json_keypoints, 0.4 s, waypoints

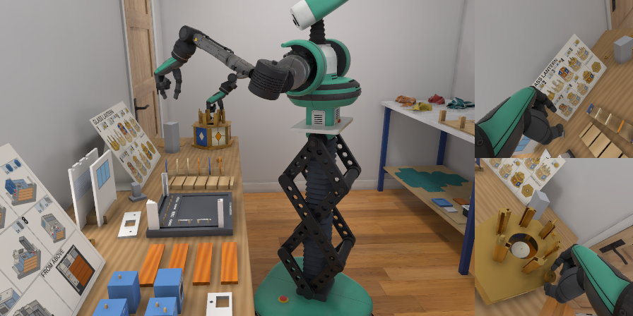R 605 -190 127, 1 0 -100, 73 68 1, 16, tips 15 24 124, 16 67 125, 7 43 74, -10 40 66, -21 39 59. L 398 447 334, -2 0 -100, -99 -15 2, 15, tips 15 -26 124, 15 -68 125, 7 -43 74, -10 -40 66, -21 -39 60. Base. Camera -431 1528 513, 45 -85 -30, -89 -46 -2
{"right": {"points": [603.3, -190.8, 246.7, 591.4, -202.5, 126.5, 617.7, -178.2, 126.9], "thumb": [15.4, 24.4, 124.0], "index": [15.5, 67.2, 124.8], "middle": [6.5, 43.2, 73.9], "ring": [-9.5, 40.0, 65.6], "little": [-21.0, 38.9, 59.3]}, "left": {"points": [400.4, 447.3, 453.9, 381.3, 444.5, 334.2, 415.7, 449.6, 333.6], "thumb": [14.9, -26.0, 124.0], "index": [15.1, -68.2, 125.3], "middle": [6.6, -43.3, 74.1], "ring": [-9.6, -40.1, 65.8], "little": [-21.5, -39.3, 59.7]}, "base": [0.0, 0.0, 0.000]}

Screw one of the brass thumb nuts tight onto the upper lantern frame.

{"right": {"points": [603.0, -190.7, 247.3, 588.1, -199.4, 127.2, 619.6, -180.9, 127.5], "thumb": [15.2, 24.4, 124.6], "index": [15.3, 68.9, 125.5], "middle": [5.5, 43.2, 74.3], "ring": [-9.5, 40.0, 66.7], "little": [-21.0, 38.9, 60.4]}, "left": {"points": [399.9, 447.6, 453.7, 380.7, 444.8, 334.0, 415.3, 449.9, 333.4], "thumb": [15.1, -26.9, 124.0], "index": [14.9, -67.8, 125.3], "middle": [6.5, -43.4, 74.3], "ring": [-9.6, -39.3, 65.0], "little": [-21.7, -39.4, 59.3]}, "base": [0.1, 0.2, 0.001]}
